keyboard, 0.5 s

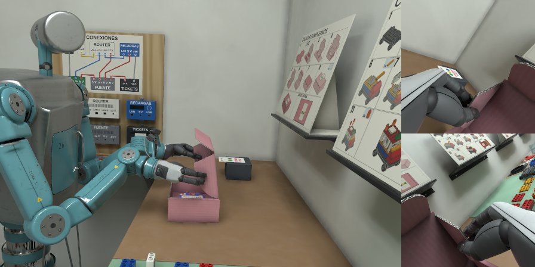R 14 302 911, 89 23 40, 41 0 -91, 0, tips 16 41 124, 21 56 126, 4 55 124. L 8 303 1134, 91 24 -35, -36 0 -93, 0, tips 16 -40 124, 21 -54 126, 4 -53 124. Base. Camera 450, 1 19 98, 100 -4 0

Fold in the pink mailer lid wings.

R> a28 f43 s3 i5 q1 l10 middle 0 -1 0 L> a28 f44 w2 k4 e1 l10
